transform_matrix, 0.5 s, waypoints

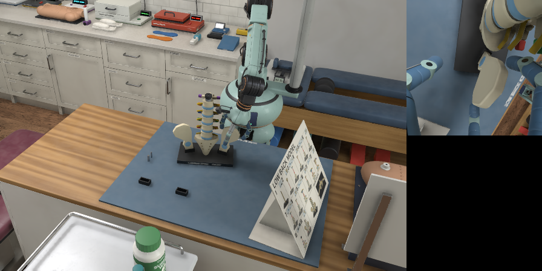R 477 44 149, 1 -26 -96, -100 4 -2, 99, tips 0 -57 147, 50 29 147, -50 29 147. Base. Camera 1752 383 1054, -77 -28 -57, -36 93 3
matrix: -0.043 -0.999 0.008 0.477 -0.964 0.039 -0.265 0.044 0.264 -0.019 -0.964 0.149; gripper: 0.099; thumb: 0.000 -0.057 0.147; index: 0.050 0.029 0.147; middle: -0.050 0.029 0.147
base: 0.000 0.000 0.000

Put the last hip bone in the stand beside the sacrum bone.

matrix: -0.101 -0.995 -0.013 0.480 -0.945 0.100 -0.313 0.050 0.312 -0.020 -0.950 0.189; gripper: 0.100; thumb: 0.000 -0.058 0.147; index: 0.051 0.029 0.147; middle: -0.051 0.029 0.146
